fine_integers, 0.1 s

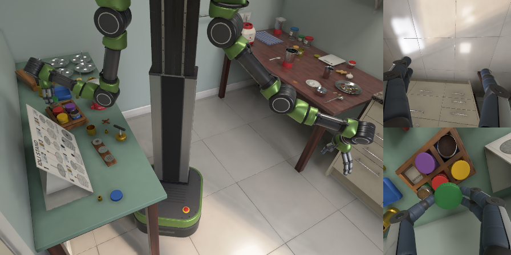R 5 -645 161, 1 1 -100, 97 25 1, 43, tips 0 -29 144, 12 31 146, -12 31 146. L 229 820 127, 6 13 -99, -89 -44 -11, 126, tips 0 75 145, 12 -74 147, -12 -74 147. Base. Camera 1104 145 1012, -75 -2 -66, -8 100 6
521,-64518,16143,19219,24847,136,4304,0,-2941,14419,1152,3075,14628,-1151,3072,14621,22911,82030,12655,-25463,15824,349,12610,0,7518,14543,1151,-7409,14653,-1152,-7409,14653,0,0,0

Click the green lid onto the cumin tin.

-4612,-68476,14161,21864,22548,-26,2836,0,-432,13564,1151,750,13982,-1151,714,13976,22905,82007,12672,-25465,15825,364,12610,0,7519,14542,1152,-7410,14652,-1152,-7410,14652,-3,10,2
